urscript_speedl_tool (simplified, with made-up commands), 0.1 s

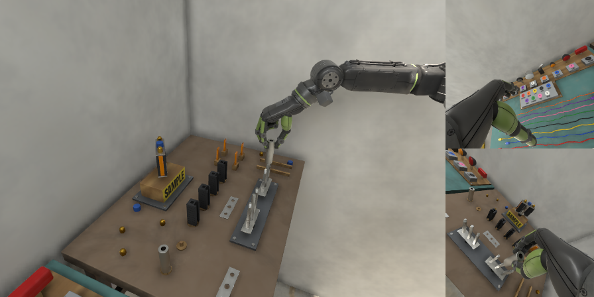R 148 359 622, -3 100 -2, -99 -3 12, 12, tips 16 32 124, 25 59 126, 6 59 125, -10 43 56, -22 42 51. L -135 165 -165, 0 100 0, 99 0 -14, 96, tips 15 12 123, 21 -106 124, 4 -106 125, -13 -107 122, -28 -104 102. Base. Camera 547, 2 52 85, 100 -3 0

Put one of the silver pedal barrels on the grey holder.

right: speedl(in_tool([0.002, -0.003, 0.026, 0.00, 0.00, 0.00]), a=5)
right: rq_move(254)
right: set_thumb([0.000, 0.000, 0.000])
right: set_index([0.000, 0.000, 0.000])
right: set_middle([0.000, 0.000, 0.000])
right: set_ring([0.000, 0.000, 0.000])
right: set_little([0.000, 0.000, 0.000])
left: speedl(in_tool([0.000, 0.000, 0.000, 0.00, 0.00, 0.00]), a=5)
left: rq_move(0)
left: set_thumb([0.000, 0.000, 0.000])
left: set_index([0.000, 0.000, 0.000])
left: set_middle([0.000, 0.000, 0.000])
left: set_ring([0.000, 0.000, 0.000])
left: set_little([0.000, 0.000, 0.000])
set_base([0.000, 0.000, 0.00])
